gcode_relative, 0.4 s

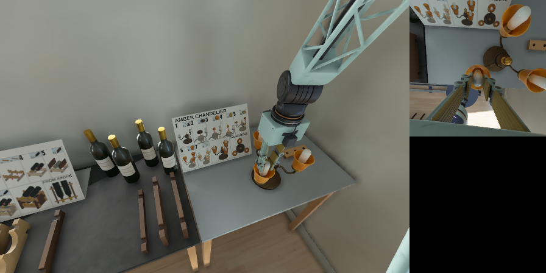R 525 113 226, 0 0 -100, 51 -86 0, 30. Base. Camera 59 233 780, 69 20 -69, 28 -96 0

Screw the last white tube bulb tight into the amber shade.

G91 G1 X0.1 Y-0.3 Z-0.3 A0.1 B-0.1 C-36.1 S26.0
